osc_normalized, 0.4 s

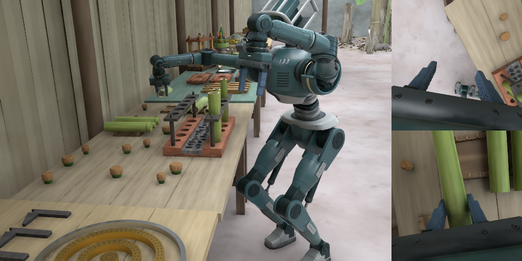R 378 -629 871, -25 -31 -92, -77 64 0, 39. L 585 378 1075, 18 -1 -98, 3 -100 2, 77. Base. Camera 1429 1379 1350, -51 -81 -30, -84 54 -5

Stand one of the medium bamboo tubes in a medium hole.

[0.127, 0.408, 0.391, 0.254, -0.172, 0.227, 0.99, 0.000, 0.000, 0.000, 0.000, 0.000, 0.000, -0.39, 0.000, 0.000, 0.000]
